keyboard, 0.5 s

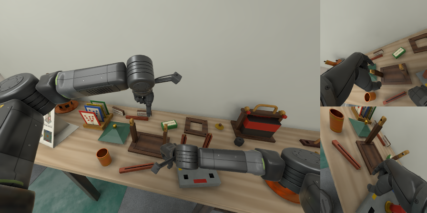R 29 559 299, 0 100 -1, -41 1 91, 19, tips 15 23 124, 15 71 125, 6 43 74, -10 40 66, -21 39 60. L -50 318 406, 0 100 0, 14 0 -99, 38, tips 15 -11 124, 15 -83 126, 6 -43 74, -10 -40 66, -22 -39 60. Base. Camera 659, 0 61 79, 100 0 0

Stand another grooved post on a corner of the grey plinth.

R> a32 f19 w3 L> a6 w1 q1
